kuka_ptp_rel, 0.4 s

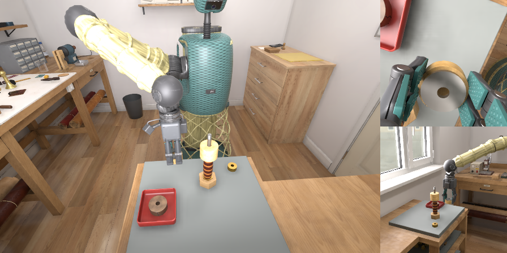R joints 136 41 41 105 -61 -69 -44, 729 -251 120, 2 1 -100, -100 3 -2, 51. Torso joints 496. Camera 1195 -246 549, -82 9 -56, 13 99 -2

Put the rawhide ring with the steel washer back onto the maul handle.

PTP_REL {A1 4.30, A2 -2.62, A3 2.98, A4 -5.15, A5 5.98, A6 -7.11, A7 -2.38}
GRIP(41.2)
